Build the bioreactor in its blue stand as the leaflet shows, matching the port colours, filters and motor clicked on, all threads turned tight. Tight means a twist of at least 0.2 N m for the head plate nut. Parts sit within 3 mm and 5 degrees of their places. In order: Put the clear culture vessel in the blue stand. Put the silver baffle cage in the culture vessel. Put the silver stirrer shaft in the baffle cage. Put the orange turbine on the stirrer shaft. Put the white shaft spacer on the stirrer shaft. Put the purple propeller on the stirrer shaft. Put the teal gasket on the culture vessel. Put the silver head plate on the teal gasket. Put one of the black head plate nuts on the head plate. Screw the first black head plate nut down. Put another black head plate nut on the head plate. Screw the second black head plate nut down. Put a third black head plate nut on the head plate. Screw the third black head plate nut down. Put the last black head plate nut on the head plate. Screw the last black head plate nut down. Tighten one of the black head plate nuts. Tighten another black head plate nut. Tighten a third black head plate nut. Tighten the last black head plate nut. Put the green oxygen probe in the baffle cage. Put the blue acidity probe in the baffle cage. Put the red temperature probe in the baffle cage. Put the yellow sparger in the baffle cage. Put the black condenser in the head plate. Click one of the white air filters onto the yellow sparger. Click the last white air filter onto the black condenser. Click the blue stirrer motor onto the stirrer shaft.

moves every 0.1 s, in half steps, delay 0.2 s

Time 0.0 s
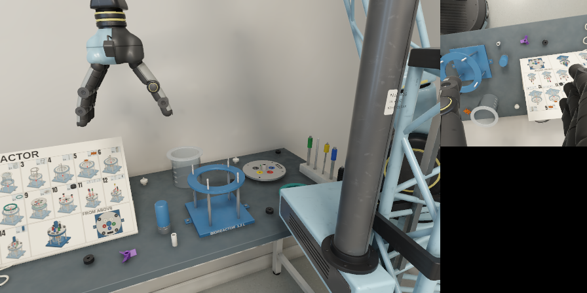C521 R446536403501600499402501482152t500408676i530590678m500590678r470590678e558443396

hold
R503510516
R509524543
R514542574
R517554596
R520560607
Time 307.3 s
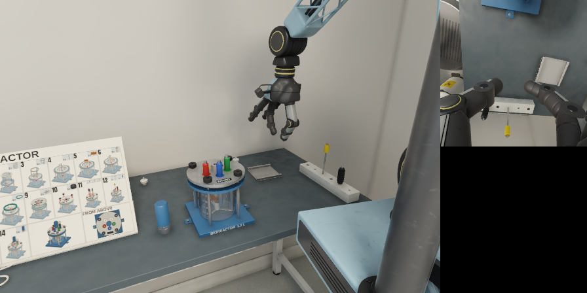C521 R550572462496600503457495590031t500472676i530625657m500526678r470624657e599437376

R617504559e532506525
R621506561e534508532
R621512561e536508539
R610518555501500496500e536510543
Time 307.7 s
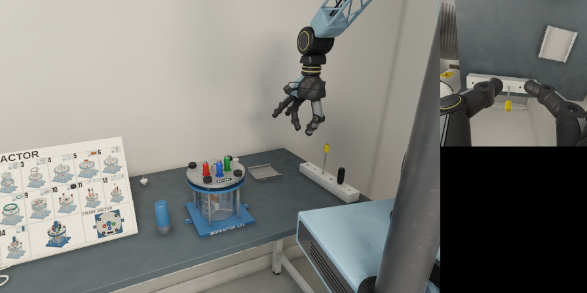C521 R574573474496600504457495590031t500472676i530625657m500526678r470624657e604438379

R587530543
R560536530
R527526515
R507510504
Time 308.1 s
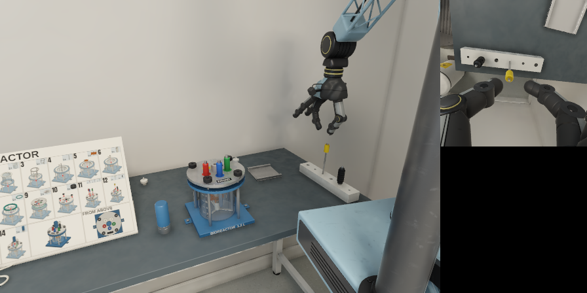C521 R594577484496600504457495590031t500472676i530625657m500526678r470624657e611440388

hold
hold
R503522497
R506544496
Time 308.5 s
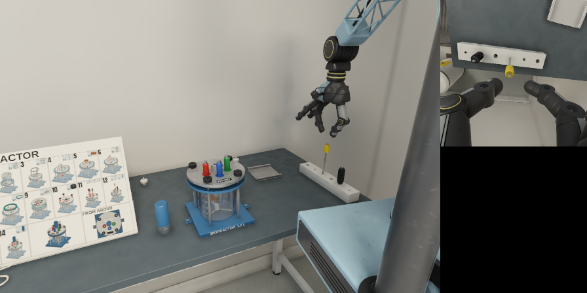C521 R596579485497600504457495590031t500472676i530625657m500526678r470624657e613441391

R506560496
R503558499
R501548498
R500536500
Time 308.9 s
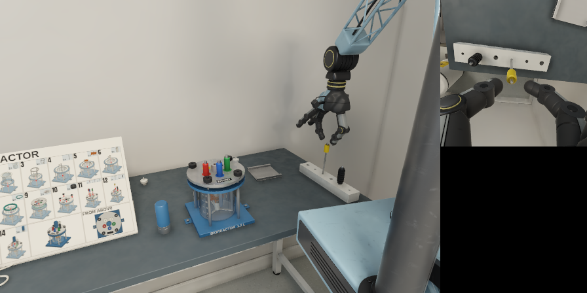C521 R597588484497600504457495590031t500472676i530625657m500526678r470624657e615442395

R500520500
hold
hold
R501498498
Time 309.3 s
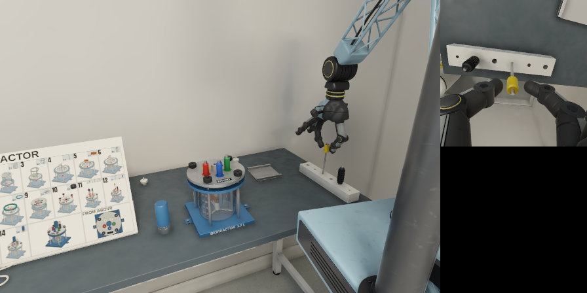C521 R597595484497600504457495590031t500472676i530625657m500526678r470624657e616445401

Rt500501500m500498500
Rt500504500m500495500
hold
Rt500504500m500495500
Rt500504500m500495500
